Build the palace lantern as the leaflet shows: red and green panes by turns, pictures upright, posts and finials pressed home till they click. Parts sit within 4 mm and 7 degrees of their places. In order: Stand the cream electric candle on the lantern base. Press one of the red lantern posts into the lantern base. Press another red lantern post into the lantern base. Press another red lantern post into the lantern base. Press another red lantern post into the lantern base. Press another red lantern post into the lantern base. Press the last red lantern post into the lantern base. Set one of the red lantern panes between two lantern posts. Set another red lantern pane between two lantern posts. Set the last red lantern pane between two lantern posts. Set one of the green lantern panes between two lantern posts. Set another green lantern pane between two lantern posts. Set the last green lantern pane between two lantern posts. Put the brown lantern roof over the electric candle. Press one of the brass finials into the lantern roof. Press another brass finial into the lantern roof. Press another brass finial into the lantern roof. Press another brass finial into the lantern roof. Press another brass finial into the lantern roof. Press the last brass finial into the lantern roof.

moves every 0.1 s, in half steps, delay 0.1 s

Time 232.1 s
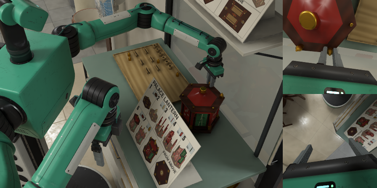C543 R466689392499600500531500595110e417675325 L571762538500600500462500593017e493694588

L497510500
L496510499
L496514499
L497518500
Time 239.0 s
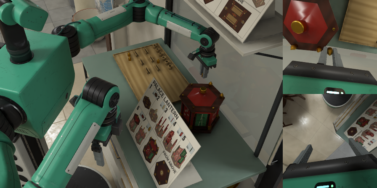C543 R466689392499600500531500595110e417675325 L564752542499600500462500592016e487691595

L522472403
L518480399
L509496399
L502512401
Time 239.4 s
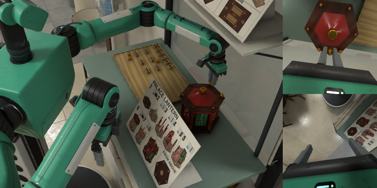C543 R466689392499600500531500595110e417675325 L570745520500600500462500592016e497688580

L491534413e528514438
L486546433e518518454
L489548459e510518471
L494540486
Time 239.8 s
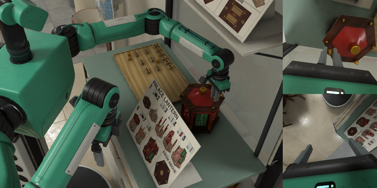C543 R466689392499600500531500595110e417675325 L569752501500600501462499592016e503691567

L496520499
hold
hold
hold
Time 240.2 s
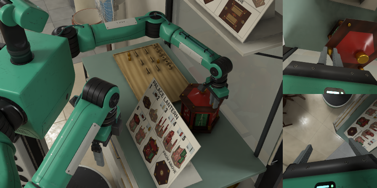C543 R466689392499600500531500595110e417675325 L569758499500600500462500593016e504693566

hold
hold
L499498501
L499498504
hold
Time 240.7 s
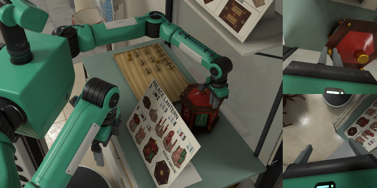C543 R466689392499600500531500595110e417675325 L569758499500600500462500593016e504693566

hold
hold
L497500497
L497504497
L499506499
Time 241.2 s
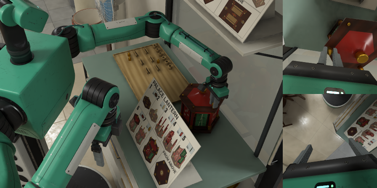C543 R466689392499600500531500595110e417675325 L569758500500600500462500593016e504693566

L497506500
L497508500
L497510500
L497510500
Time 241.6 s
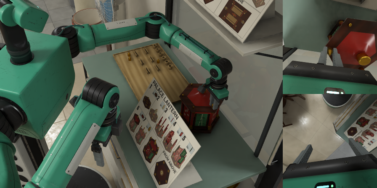C543 R466689392499600500531500595110e417675325 L569760499500600500462500593016e504694566

L497508500
L497508500
L497508500
L497510500
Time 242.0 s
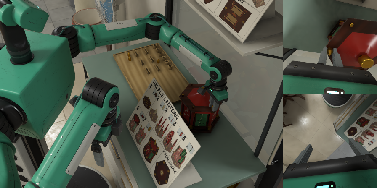C543 R466689392499600500531500595110e417675325 L569762499500600500462500593016e504695566

L497514500
L497518500
L497522500
L499500501
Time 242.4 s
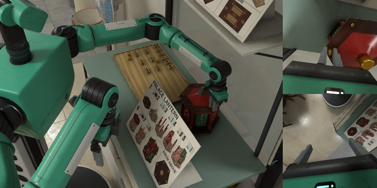C543 R465689392499600500531500595110e418675325 L569763499501600500462500592016e504696565

hold
hold
L497498500
hold
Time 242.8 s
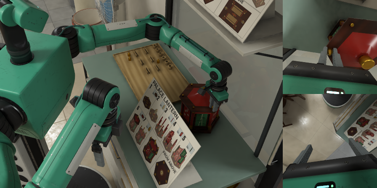C543 R466689392499600500531500595110e418675325 L569763499500600500462500592016e504696565

hold
L496498502500500500510
hold
L497498500
